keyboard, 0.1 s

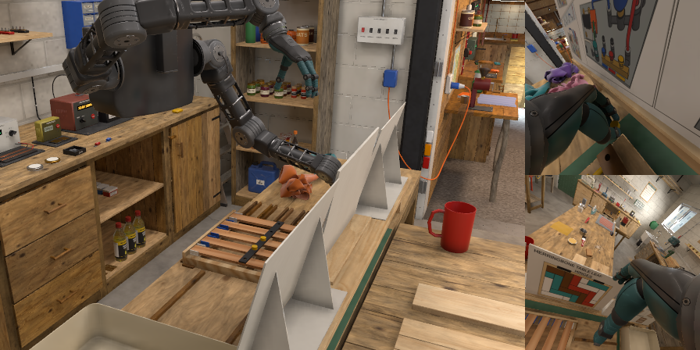R 90 276 1365, 0 100 0, 78 0 -63, 96, tips 15 -12 123, 21 106 124, 4 106 125, -13 107 122. L 360 815 1775, 20 97 -16, -67 1 -74, 10, tips 15 -34 124, 24 -60 125, 6 -59 125, -10 -41 57. Base. Camera 866, 1 35 93, 100 -2 0

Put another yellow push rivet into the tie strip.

L> a4 r4 s3 e2 x10
